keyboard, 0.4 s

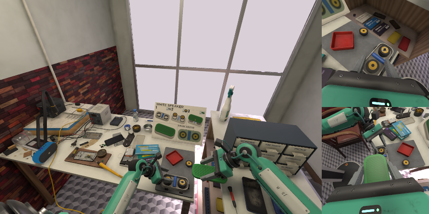R 191 575 396, -67 73 15, 22 0 98, 71. L 41 727 470, 72 65 22, 29 0 -96, 57. Base. Camera 813, 0 52 85, 100 0 0

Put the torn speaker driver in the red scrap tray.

R> x10 L> d8 f1 s2
